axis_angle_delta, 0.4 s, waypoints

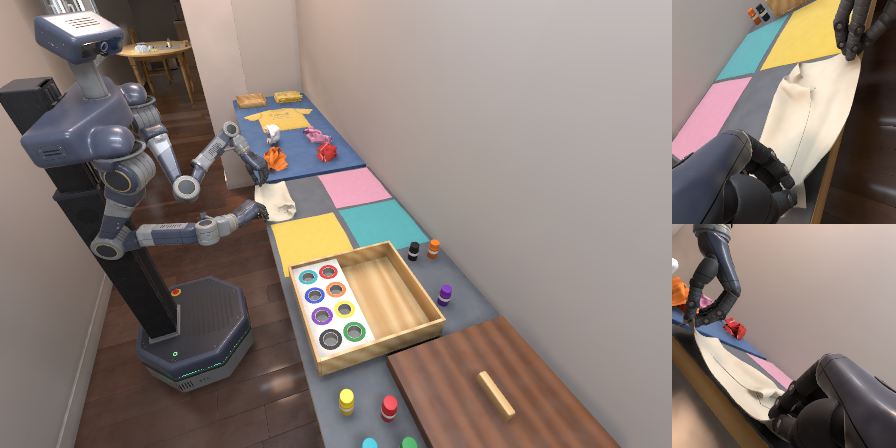R 407 -109 29, 59 35 -72, 62 37 69, 0, tips 14 45 123, 22 52 126, 1 51 126, -12 47 122, -27 49 110. L 438 115 40, 0 0 -100, -71 71 0, 0, tips 16 -46 123, 20 -61 125, 4 -55 125, -12 -52 122, -27 -54 109. Base. Camera 334 -1105 750, 28 73 -63, 93 -36 -1

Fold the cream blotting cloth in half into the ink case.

right position: 2.2 0.2 4.0; rotation: -0.48 0.82 0.32 10.7; gripper: 0.0; thumb: 0.6 3.4 -2.0; index: -0.3 -2.3 -1.1; middle: 0.4 -1.3 -0.7; ring: 0.0 0.0 0.0; little: 0.0 0.0 0.0
left position: 1.1 0.1 3.0; rotation: 0.75 -0.36 -0.56 0.1; gripper: 0.0; thumb: 0.4 -3.3 -2.0; index: 0.0 1.9 -0.7; middle: 0.1 1.1 -0.5; ring: 0.0 0.0 0.0; little: 0.0 0.0 0.0
base: 0.0 0.1 0.0
